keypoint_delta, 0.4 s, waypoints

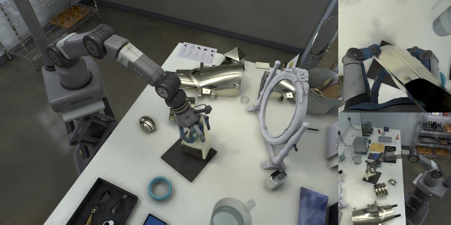R 99 728 468, 46 84 -28, -81 27 -53, 62, tips 0 -46 122, 34 0 122, 0 30 123, -36 0 123. Camera 865, -1 78 62, 100 1 0

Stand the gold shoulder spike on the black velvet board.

R480519484485506485505497507t500534490i467503485m494459472r548502470
